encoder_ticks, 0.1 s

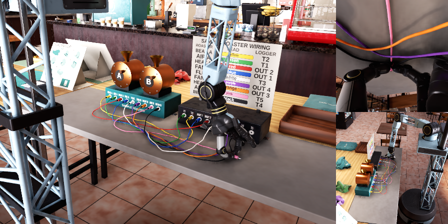R joints 39 86 10 94 54 -32 -90, 551 -391 10, 6 -41 -91, 99 -7 10, 4, tips 0 -16 159, 30 113 167, 0 11 161, -30 102 173. Torso joints 824. Base. Camera -430 -820 586, 73 58 -36, 62 -78 3
2497,3028,2162,3119,2667,1680,1029,4,0,-16,159,30,113,167,0,11,161,-30,102,173,824,0,0,2048

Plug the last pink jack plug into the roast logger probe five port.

2494,3027,2157,3117,2678,1684,1020,0,0,-1,149,30,109,170,0,-12,146,-30,98,175,824,0,0,2048
